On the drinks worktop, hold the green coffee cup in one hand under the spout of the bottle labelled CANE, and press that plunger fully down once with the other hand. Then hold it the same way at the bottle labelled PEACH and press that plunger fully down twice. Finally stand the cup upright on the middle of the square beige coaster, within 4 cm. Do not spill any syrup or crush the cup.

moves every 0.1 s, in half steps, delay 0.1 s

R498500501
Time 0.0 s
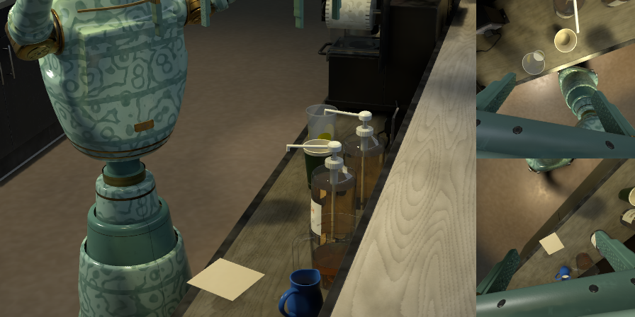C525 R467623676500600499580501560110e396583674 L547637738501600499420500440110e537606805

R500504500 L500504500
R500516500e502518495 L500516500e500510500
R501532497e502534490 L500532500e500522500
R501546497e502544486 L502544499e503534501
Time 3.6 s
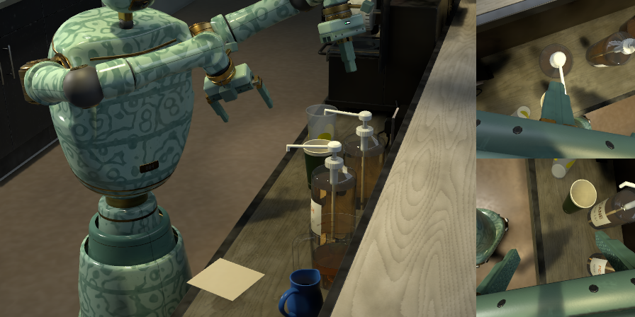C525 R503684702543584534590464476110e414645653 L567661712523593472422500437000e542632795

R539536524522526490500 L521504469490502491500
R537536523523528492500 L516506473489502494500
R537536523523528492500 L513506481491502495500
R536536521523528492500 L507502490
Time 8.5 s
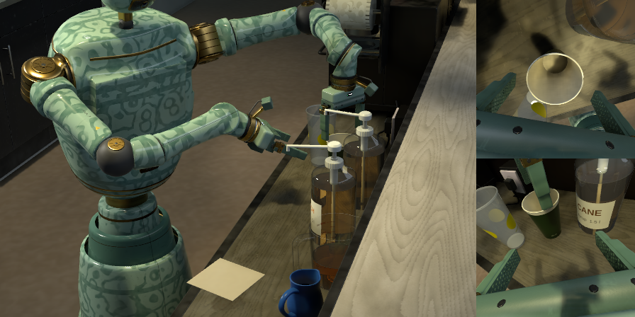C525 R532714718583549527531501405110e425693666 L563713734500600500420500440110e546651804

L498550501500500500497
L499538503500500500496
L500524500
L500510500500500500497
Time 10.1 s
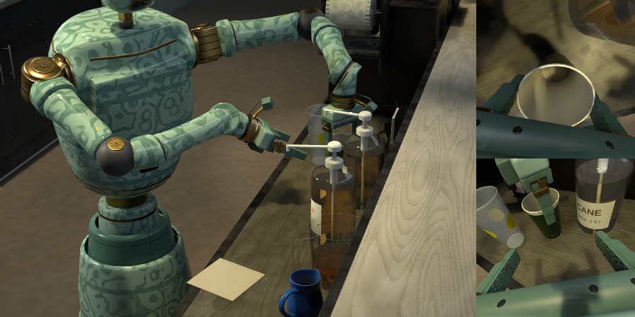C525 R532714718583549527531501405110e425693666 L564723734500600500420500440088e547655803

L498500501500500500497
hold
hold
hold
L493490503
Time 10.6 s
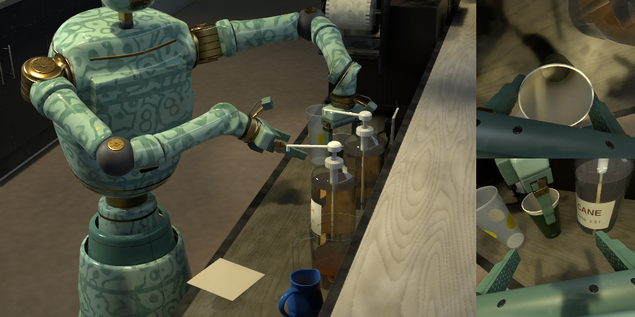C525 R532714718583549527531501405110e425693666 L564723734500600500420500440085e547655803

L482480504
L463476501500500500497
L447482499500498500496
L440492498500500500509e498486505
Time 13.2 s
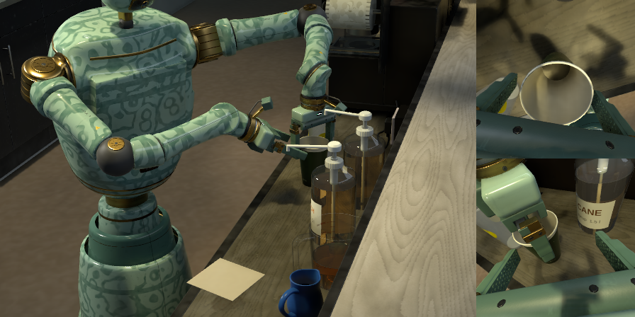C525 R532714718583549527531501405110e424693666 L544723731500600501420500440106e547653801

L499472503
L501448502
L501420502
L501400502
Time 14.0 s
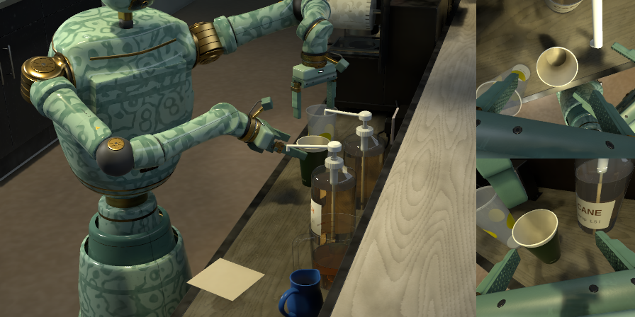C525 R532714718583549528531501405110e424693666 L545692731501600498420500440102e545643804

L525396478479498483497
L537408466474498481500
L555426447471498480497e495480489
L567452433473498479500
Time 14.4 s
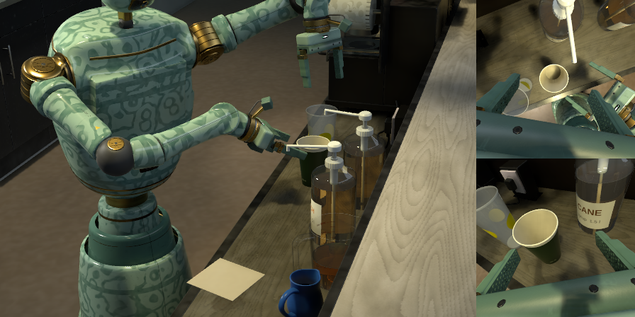C525 R532714718583549527531500405110e424693666 L554669724515597479421499439096e542636804

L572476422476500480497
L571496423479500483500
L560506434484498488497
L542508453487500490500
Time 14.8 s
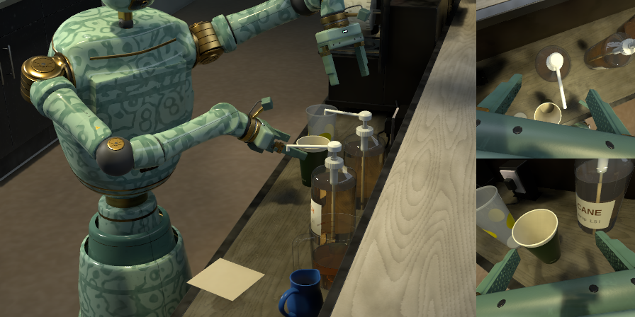C525 R532714718583549527531501405110e424693666 L567666710525591467421499438090e543636798

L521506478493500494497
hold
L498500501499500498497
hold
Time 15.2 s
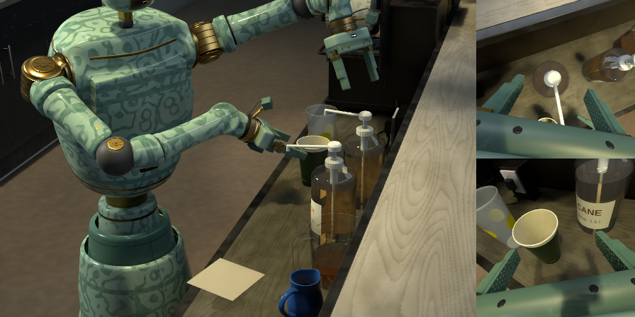C525 R532714718583549527531501405110e424693666 L571667705528589464421499438084e544637794

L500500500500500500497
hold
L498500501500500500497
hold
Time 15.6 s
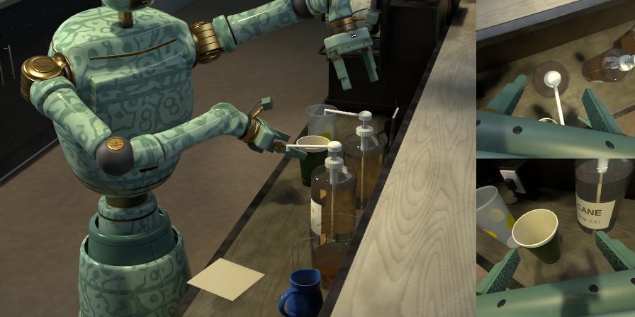C525 R532714718583549527531501405110e424693666 L571667705528589464421499438078e544637794

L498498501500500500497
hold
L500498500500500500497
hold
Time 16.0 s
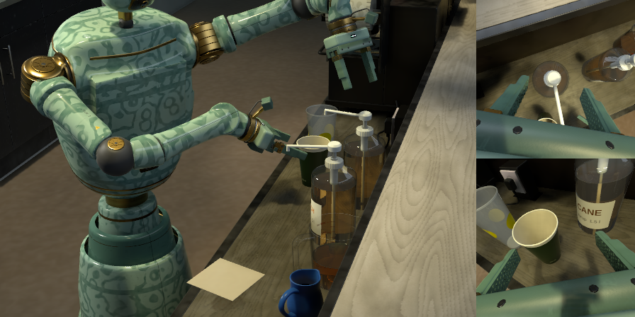C525 R532714718583549527531501405110e424693666 L571667705528589464421499438072e544637794

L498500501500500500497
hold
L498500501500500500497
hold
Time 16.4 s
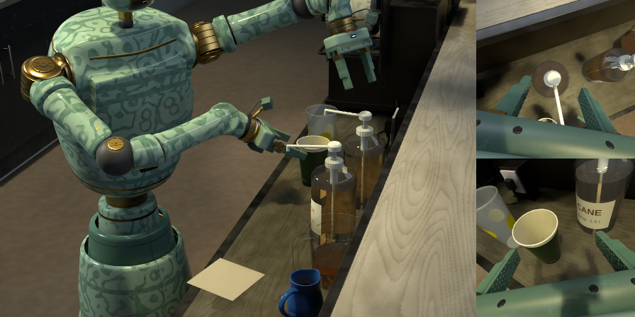C525 R532714718583549527531501405110e424693666 L571667705528589464421499438066e544637794

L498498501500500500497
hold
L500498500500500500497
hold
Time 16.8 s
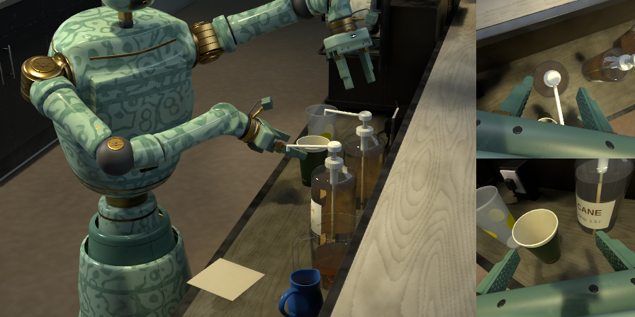C525 R532714718583549527531501405110e424693666 L571667705528589464421499438060e544637794

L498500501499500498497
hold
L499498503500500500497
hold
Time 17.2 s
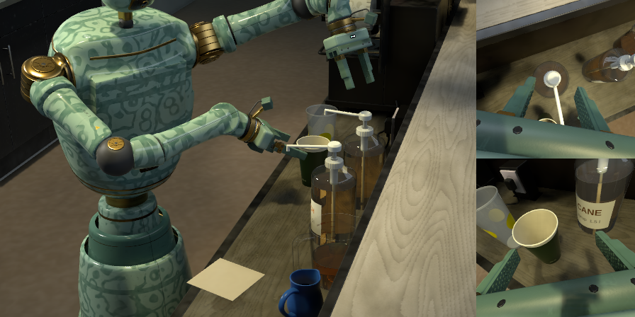C525 R532714718583549527531501405110e424693666 L571667705528589463421500438054e544638794

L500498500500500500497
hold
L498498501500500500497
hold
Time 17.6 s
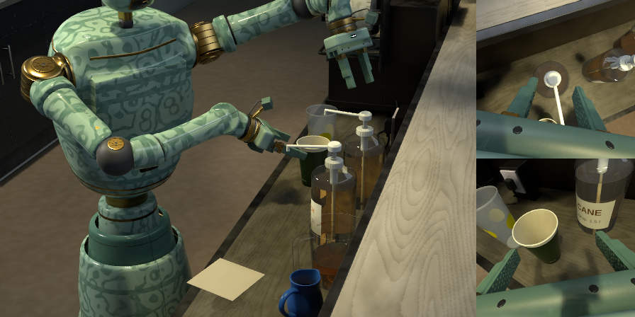C525 R532714718583549527531501405110e424693666 L571667705528589463421500438048e544638794

L498500501500500500497
hold
L498498501500500500497
hold
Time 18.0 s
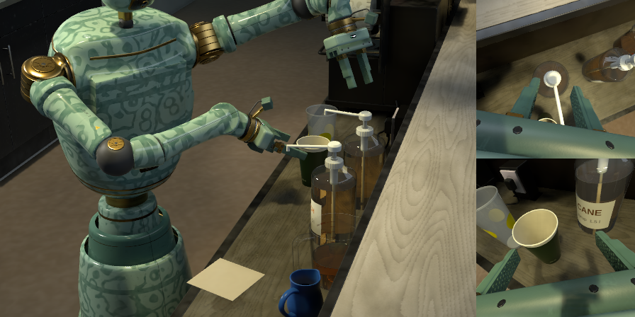C525 R532714718583549527531501405110e424693666 L571667705528589464421500438042e544638794

L500498500500500500497
hold
L498500501500500500497
hold
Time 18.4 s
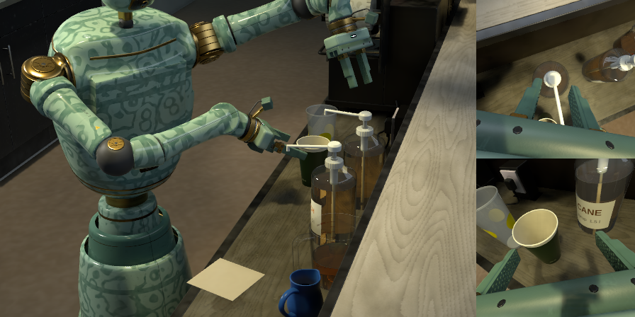C525 R532714718583549527531501405110e424693666 L571667705528589464421500438036e544638794

L499498503500500500497
hold
L500498500500500500497
hold
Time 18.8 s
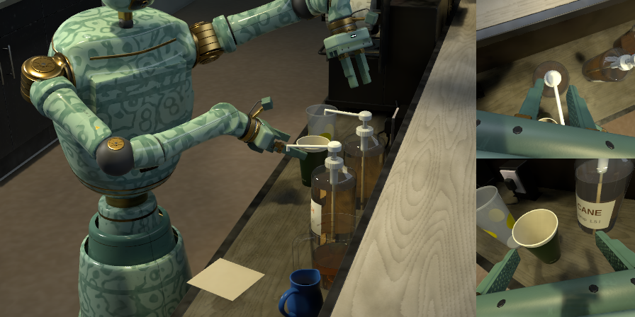C525 R532714718583549527531501405110e424693666 L571667705528589464421499438030e544638794

L498500501500500500497
hold
L498498501500500500497
hold
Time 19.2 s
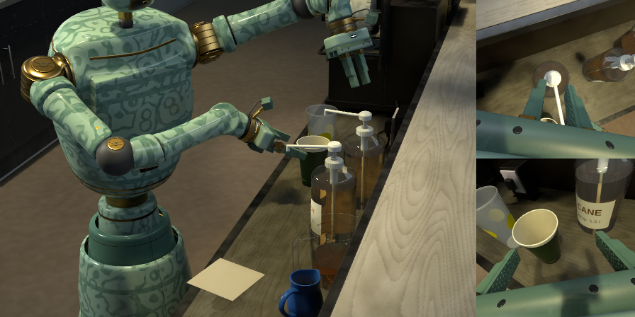C525 R532714718583549527531501405110e424693666 L571667705528589464421499438024e544638794

L498498501500500500497
hold
L500498500500500500497
hold
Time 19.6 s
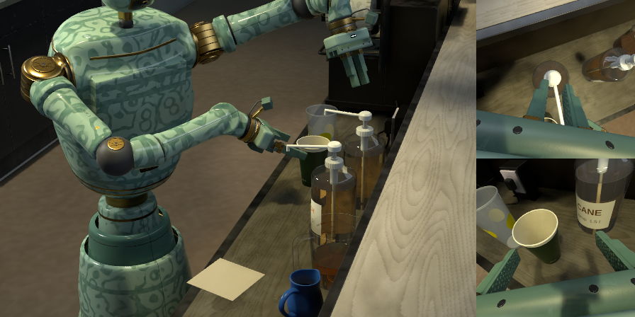C525 R532714718583549527531501405110e424693666 L571667705528589464421499438018e544637794

L498500501499500498497
hold
L499498503500500500497
hold
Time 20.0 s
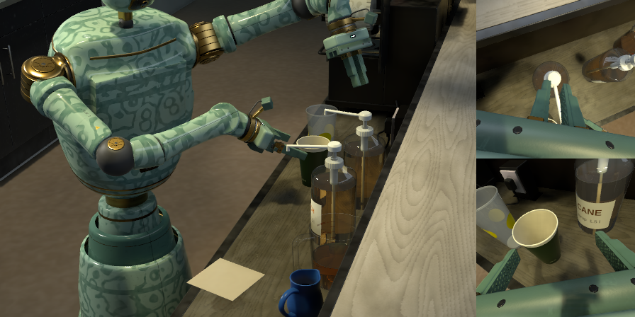C525 R532714718583549527531501405110e424693666 L571667705528589464421500438012e544638794

L500498500500500500497
hold
L498500501500500500497
hold
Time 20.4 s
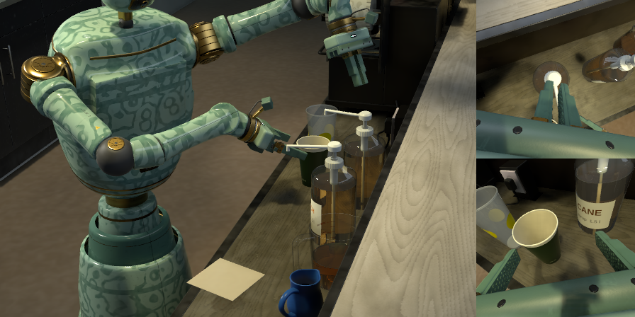C525 R532714718583549527531501405110e424693666 L571667705528589464421500438002e544638794

L498498501500500500497
R500504515
R504510533500498500500
R512522543500494500500
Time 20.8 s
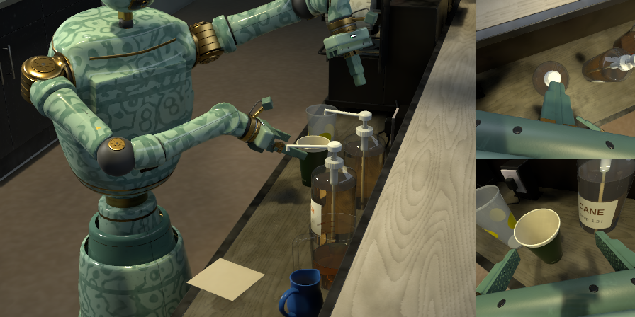C525 R532715720583549528532501405110e425693667 L571667705528589464421500438000e544638794

R522534540499494498500
R534538533499494498500
R542536525500494500500
R542532521500496500500
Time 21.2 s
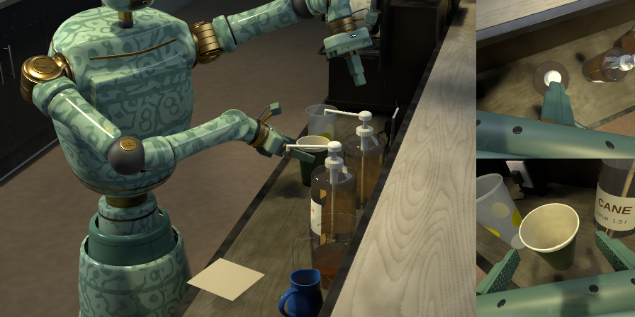C525 R538722729581549532536500407110e429697674 L571667705528589464421500438000e544638794

R536526517500496500477
R527518512
R518510507
R509504505
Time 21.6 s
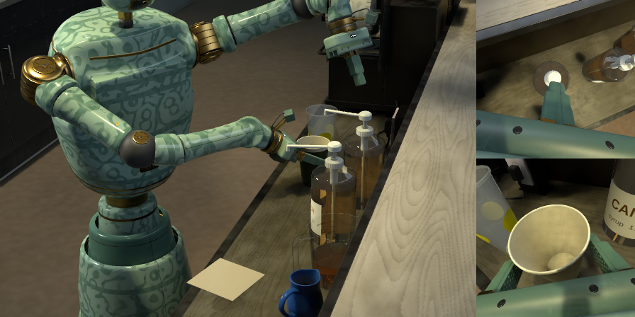C525 R546727732580549534538500408087e435696682 L571667705528589464421500438000e544638794

R503500501
hold
hold
hold
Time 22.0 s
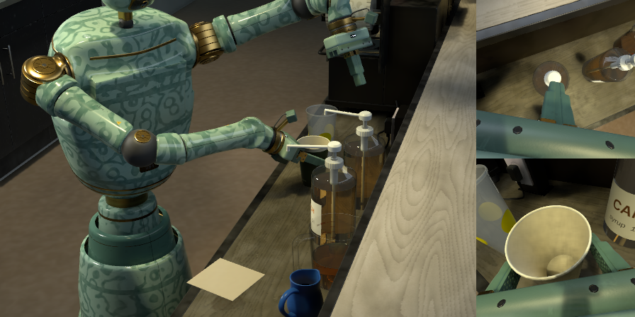C525 R547728732580549533538500408087e436696684 L571667705528589464421500438000e544638794

hold
R498500501500498500497
R498500501500498500496
hold
R500498500500500500497
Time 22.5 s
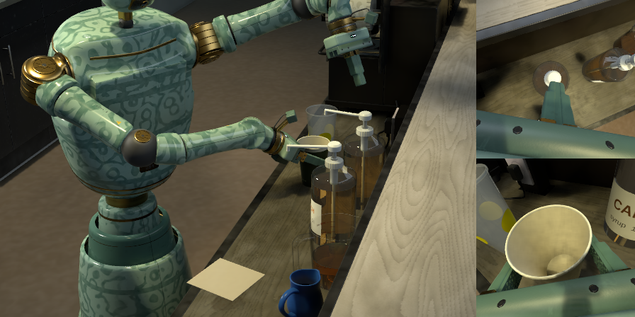C525 R546728732580549534539500408083e436696684 L571667705528589464421500438000e544638794

hold
R499498503500500500497
hold
hold
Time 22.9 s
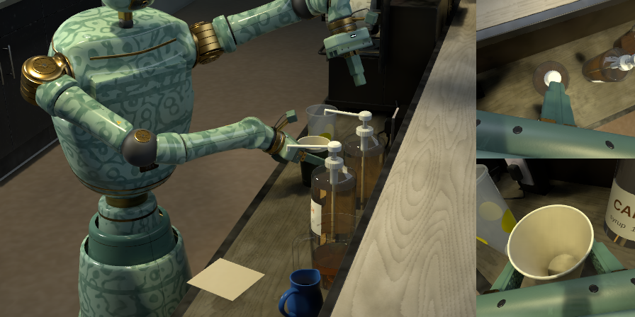C525 R547728732580549534539500408077e436696684 L571667705528589464421500438000e544638794

R500496500 L499500498
R499488498500500500497 L504504494
R498476496500502500496 L507510490
R500462491 L508516488
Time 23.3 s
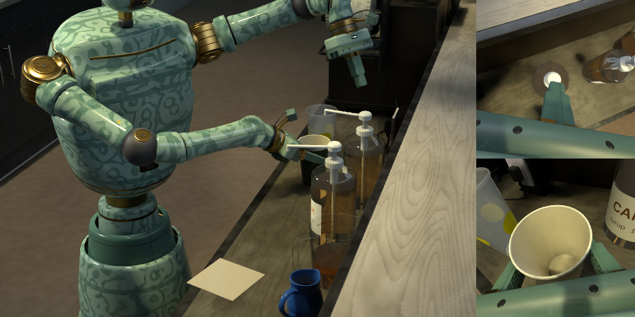C525 R547726732580549534539501408075e436695684 L572668704528589464421500438000e544638793

R503456483500504500500 L510518487
R506460473500508500500 L510520487
R509468465500512500500 L508524488
R510476458500512500500 L507526490
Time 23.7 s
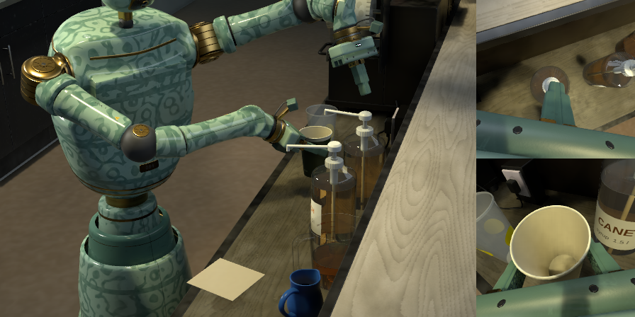C525 R548717726582549529533501406073e437691680 L574673701528589464421500438000e545640790

R511484456499512498500 L506526493
R511492460499512498500 L503526497
R509498467500510500500 L502524499
R506498475500508500500 L500518500
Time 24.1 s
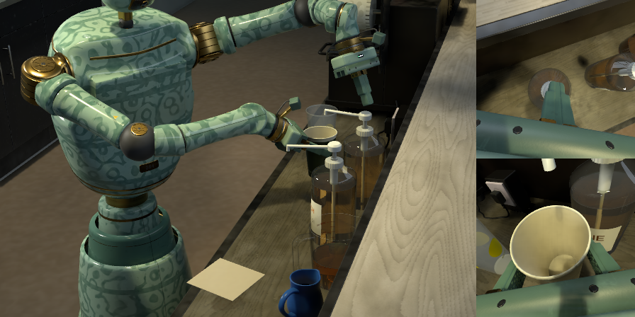C525 R551715717584549522525500403073e436690679 L575679700528589464421500438000e546642790

R502498486 L498510501
R501500493500502500500
L498500501
R499498503
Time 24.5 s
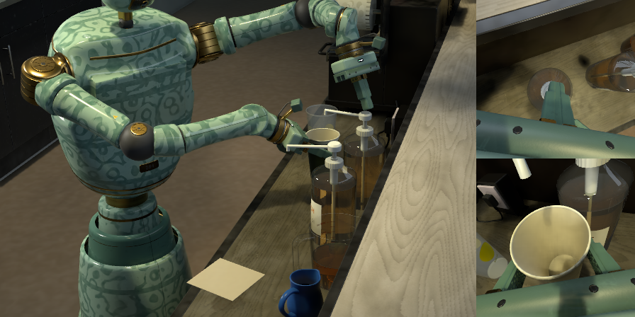C525 R551715715585549520523500403073e436689679 L575680700528589464421500438000e546643790

hold
L498504501
L500522500
L502538499
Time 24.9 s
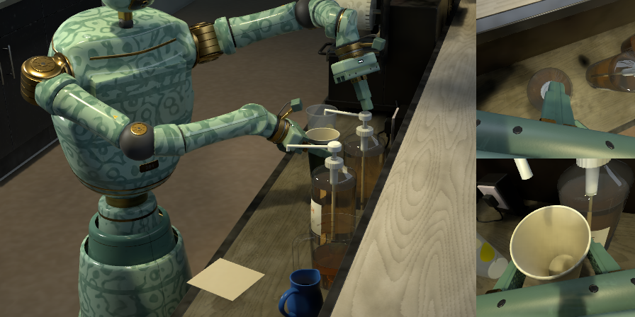C525 R551715715585549520523500403073e436689679 L575682700528589464421500438000e546643790

L503544501
L503550501
L504550500
L504550500
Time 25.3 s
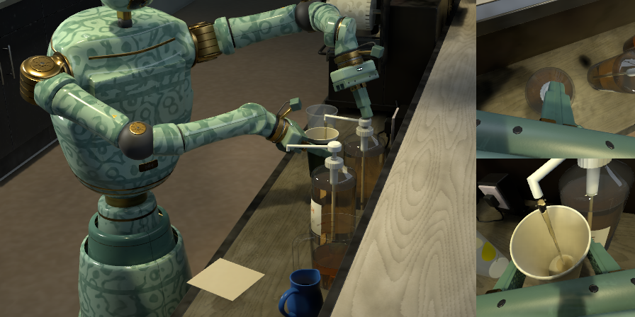C525 R551715716585549520523500403073e436689679 L575687700530588462421500438000e547646791

L504550500
L506550499
hold
L506550499
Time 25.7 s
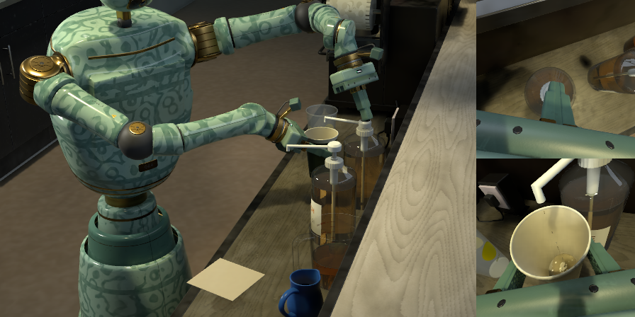C525 R550714716585549520523500403073e436689679 L575687700530587461421500438000e547647791

hold
hold
hold
hold
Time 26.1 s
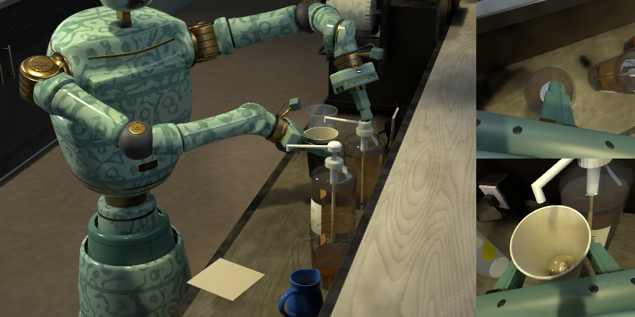C525 R550714716585549520523500403073e436690679 L575687700530587461421500438000e547647791

hold
hold
hold
hold
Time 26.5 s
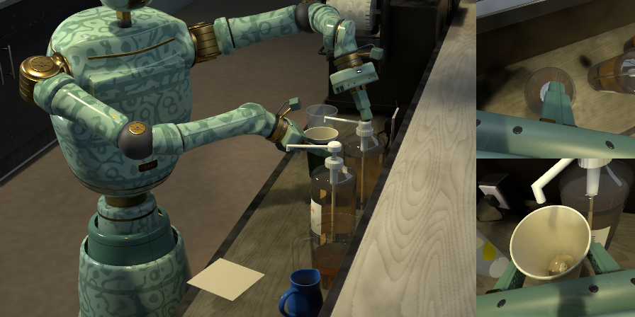C525 R550714716585549520523500403073e436689679 L575687700530587461421500438000e547647791

L504526500
L502500499
L500478500
R499500498 L498464496
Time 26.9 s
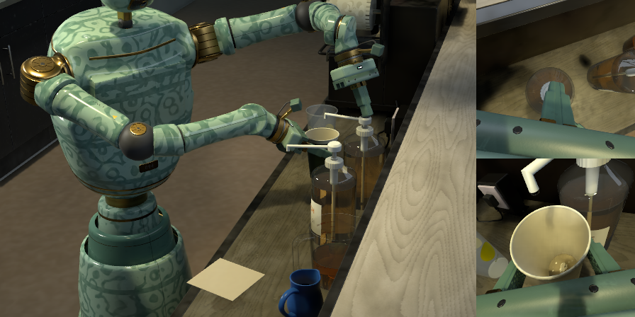C525 R551715715585549520523500403073e436690679 L575683700529588463421500438000e547645790

R489498485 L490462483501500502500
R475498469 L480462465
R459500448500502500500 L470474448
R449500431e450500437 L465482437
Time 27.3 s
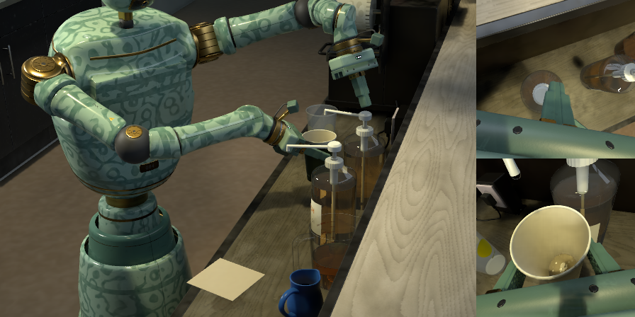C525 R546715709585549520522500403073e431690672 L572676693528589463421499438000e545641783

R447500421500502500500e443496436 L463490431
R450500417 L462492429
R454498417 L462496429
R456498417500502500500 L463502431
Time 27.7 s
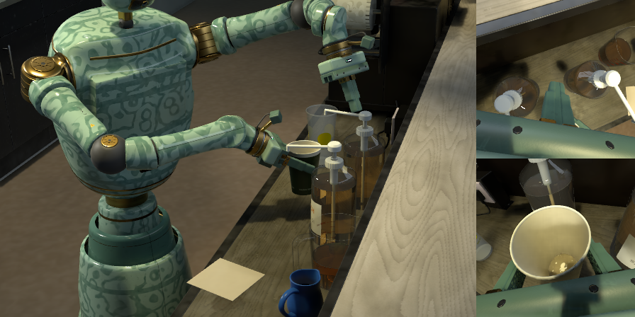C525 R537715693585549519521500402073e422690662 L565674679528589464421499438000e542638772

R459500413 L463504431
R465500413500502500500 L463506431e469494435
R470498413 L461512432
R473498416500502500500 L465518437
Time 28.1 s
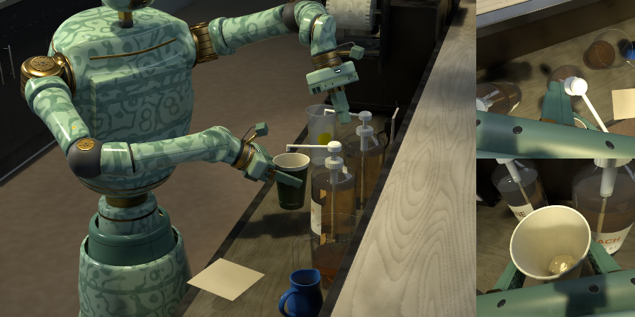C525 R528715672585549517520500402073e409687652 L556676662528589464421499438000e535637753

R482500431 L474522452
R490500454 L485520472
R496498480 L494510492
hold
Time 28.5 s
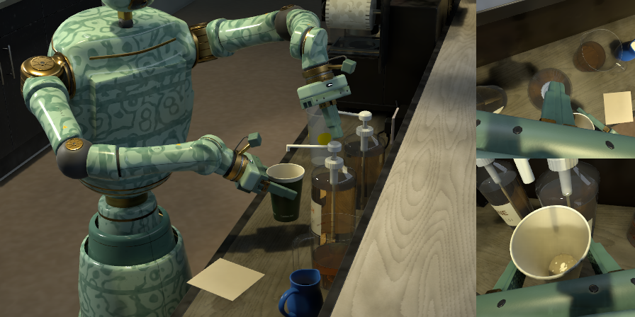C525 R525715661585549517519500402073e406686650 L552680655528589464422499438000e531639746

hold
hold
hold
hold
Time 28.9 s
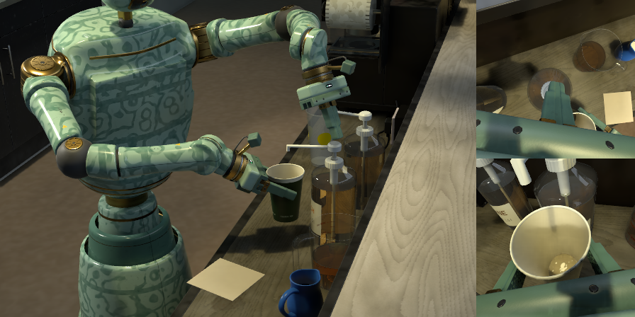C525 R525715661585549517519500402073e405686650 L552680655528589464421499438000e531639746

hold
R499502503 L499500503
hold
hold
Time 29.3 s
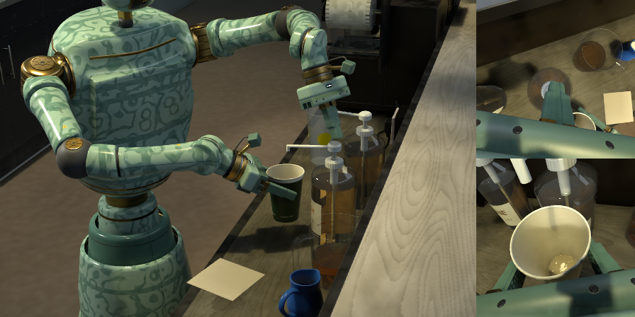C525 R525715661585549517519500402073e405686650 L552680655528589464421499438000e531639747

R500498500
hold
L500510500
L500528500
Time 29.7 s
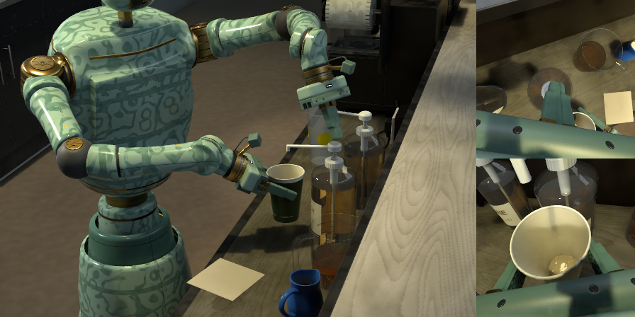C525 R525715661585549517519500402073e406686650 L552681655528589464421499438000e531640747

L502540499
L502544499
L504550500
L504550498
